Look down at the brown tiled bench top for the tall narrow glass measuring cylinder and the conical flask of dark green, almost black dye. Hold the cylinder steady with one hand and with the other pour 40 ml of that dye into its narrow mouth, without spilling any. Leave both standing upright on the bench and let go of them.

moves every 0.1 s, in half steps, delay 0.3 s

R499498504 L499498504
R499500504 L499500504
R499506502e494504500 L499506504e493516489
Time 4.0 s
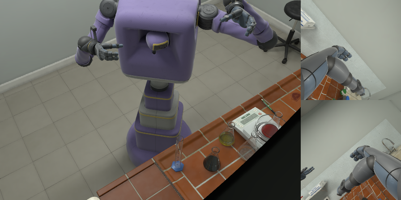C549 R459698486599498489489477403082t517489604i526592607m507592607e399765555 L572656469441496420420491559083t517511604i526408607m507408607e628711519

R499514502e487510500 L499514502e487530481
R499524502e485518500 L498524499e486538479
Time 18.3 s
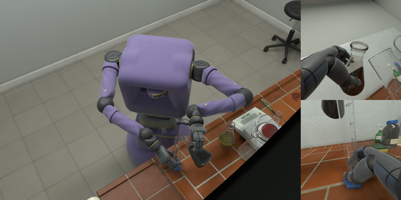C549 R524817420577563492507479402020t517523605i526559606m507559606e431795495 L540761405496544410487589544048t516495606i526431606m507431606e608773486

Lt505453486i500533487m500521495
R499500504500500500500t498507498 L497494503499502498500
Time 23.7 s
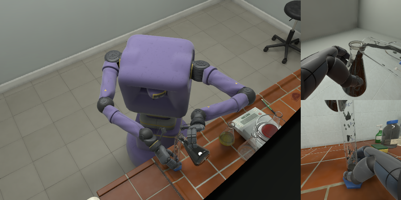C549 R524817420577563492507479402020t518523605i526558606m507558606e431796495 L538758406498523403525594522047t521496606i526434607m507434607e612774489

hold
hold
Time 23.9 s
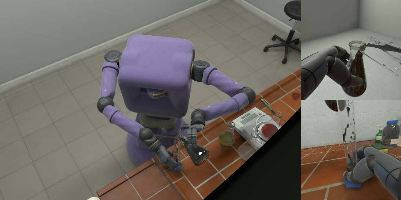C549 R524817420577563492507479402020t518523605i526558606m507558606e431796495 L538758406498523403525594522047t521496606i526434607m507434607e612774488

hold
hold
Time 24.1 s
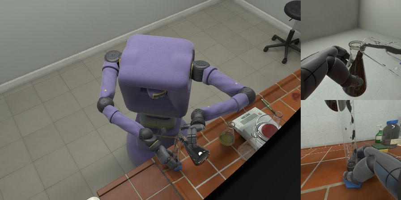C549 R524817420577563492507479402020t518523605i526558606m507558606e431796495 L538758406498523403525594522047t521496606i526434607m507434607e612774488

hold
hold
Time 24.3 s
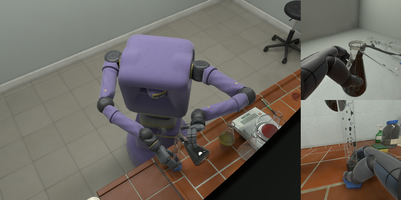C549 R524817420577563492507479402020t518523605i526558606m507558606e431796495 L538758406498523403525594522047t521496606i526434607m507434607e612774488

hold
hold
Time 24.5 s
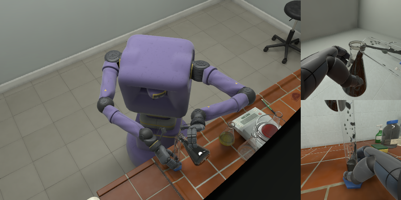C549 R524817420577563492507479402020t518523605i526558606m507558606e431796495 L538758406498523403525594522047t521496606i526434607m507434607e612774488

L499494504499500498500
hold
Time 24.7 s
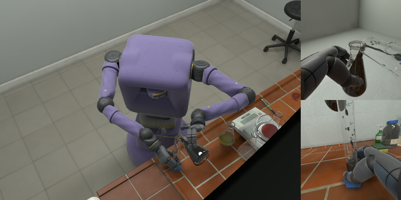C549 R524817420577563492507479402020t518523605i526558606m507558606e431796495 L538758406498523403525594522047t521496606i526434607m507434607e612774488

L499494504498500499500
L497496503498500499500
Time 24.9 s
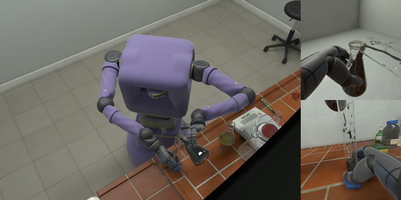C549 R524817420577563492507479402020t518523605i526558606m507558606e431796495 L538758406498523403525594522047t521496606i526434607m507434607e612774489

hold
hold
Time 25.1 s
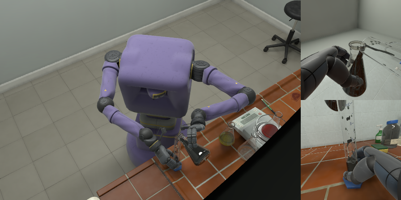C549 R524817420577563492507479402020t518523605i526558606m507558606e431796495 L538758406498523403526594522047t521496606i526434607m507434607e612774489

hold
hold
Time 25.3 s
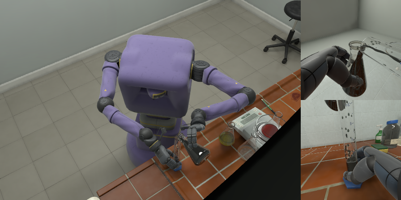C549 R524817420577563492507479402020t518523605i526558606m507558606e431796495 L538758406498522403526594521047t521496606i526434607m507434607e612774488

Rt500508498
hold
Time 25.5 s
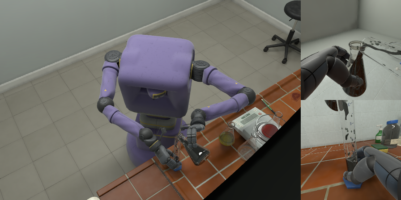C549 R524817420577563492507479402020t518523605i526558606m507558606e431796495 L538758406498522403526594521047t521496606i526434607m507434607e612774488

hold
hold
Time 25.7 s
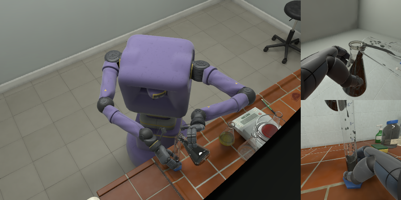C549 R524817420577563492507479402020t518523605i526558606m507558606e431796495 L538758406498522403526594521047t521496606i526434607m507434607e612774488

hold
hold
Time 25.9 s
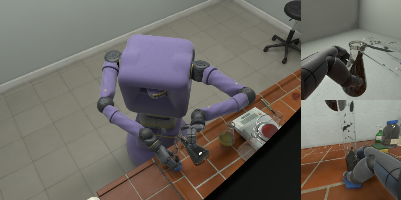C549 R524817420577563492507479402020t518523605i526558606m507558606e431796495 L538758406498522403526594521047t521496606i526434607m507434607e612774488

hold
hold
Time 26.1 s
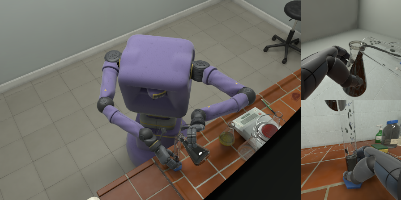C549 R524817420577563492507479402020t518523605i526558606m507558606e431796495 L538758406498522403526594521047t521496606i526434607m507434607e612774488

L499496502501500502500
L499500502505500504500
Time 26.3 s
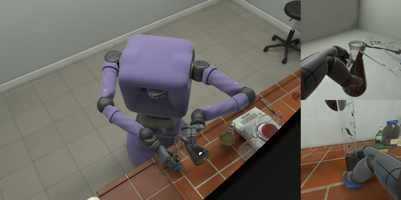C549 R524817420577563492507479402020t518523605i526558606m507558606e431796495 L538758406498522403526594521047t521496606i526434607m507434607e612774488

L499502502510500509500
L499504502515500513500
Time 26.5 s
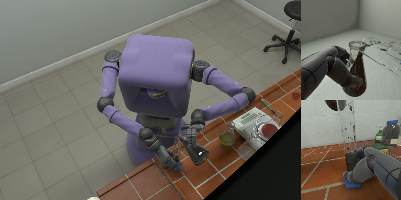C549 R524817420577563492507479402020t518523605i526558606m507558606e431796495 L538758406498523403525594521047t521496606i526434607m507434607e612774488

L499504502518500516500
L499500504516500515500
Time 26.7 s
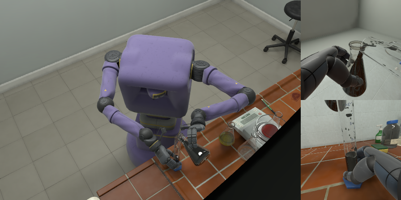C549 R524817420577563492507479402020t518523605i526558606m507558606e431796495 L538759405498525403523594524047t521496606i526434607m507434607e612774488

hold
L499496504502500501500
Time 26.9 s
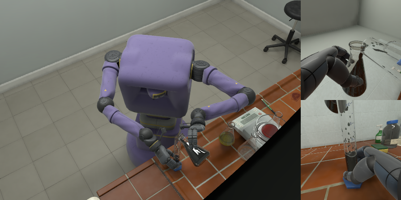C549 R524817420577563492507479402020t518523605i526558606m507558606e431796495 L538760405496531405518594530047t521496606i526434607m507434607e611774488

L499496502500500500500
hold
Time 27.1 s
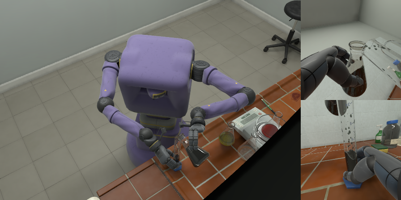C549 R524817420577563492507479402020t518523605i526558606m507558606e431796495 L538761405494536407513593535047t521496606i526434607m507434607e611774488

hold
hold
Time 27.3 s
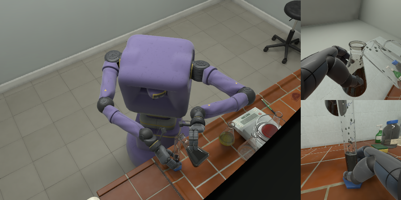C549 R524817420577563492507479402020t518523605i526558606m507558606e431796495 L538761405494537407513592536047t521496606i526434607m507434607e611774488

hold
hold
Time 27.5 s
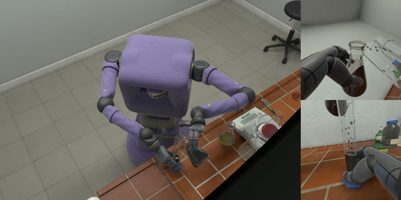C549 R524817420577563492507479402020t518523605i526558606m507558606e431796495 L538761405494537407512593536047t521496606i526434607m507434607e611774488

hold
L501496502505498506500e496490499
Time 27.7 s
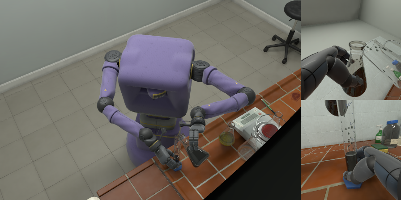C549 R524817420577563492507479402020t518523605i526558606m507558606e431796495 L538761405494537407513593536047t521496606i526434607m507434607e611774488

L503496503509496513500
L506498502513492519500
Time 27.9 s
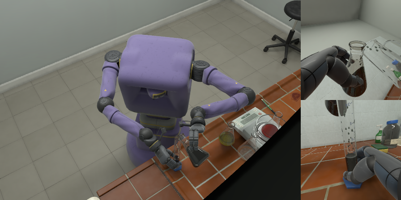C549 R524817420577563492507479402020t518523605i526558606m507558606e431796495 L538761405494537407513593536047t521496606i526434607m507434607e611774488

Rt498508498 L510502501516492522500
L514504502520490525500
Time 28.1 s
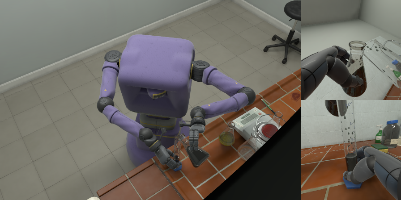C549 R524817420577563492507479402020t518523605i526558606m507558606e431795495 L538761405494538408511592537047t521496606i526434607m507434607e611773488

L518506503521490527500
L517510505519490527500
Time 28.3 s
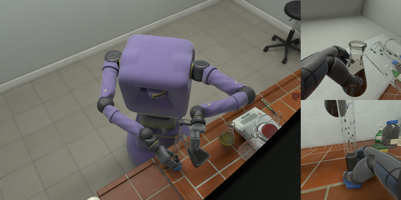C549 R524817420577563492507479402020t518523605i526558606m507558606e431795495 L539761405493543410501590543047t521496606i526434607m507434607e610772488

L521514506519490527500
L522518511519490527500
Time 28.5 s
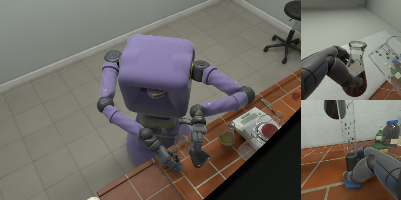C549 R524817420577563492507479402020t518523605i526558606m507558606e431795495 L541762405492548412493587548047t521496606i526434607m507434607e610772488

L523522513521490527500e510502507
L525524514521490527500
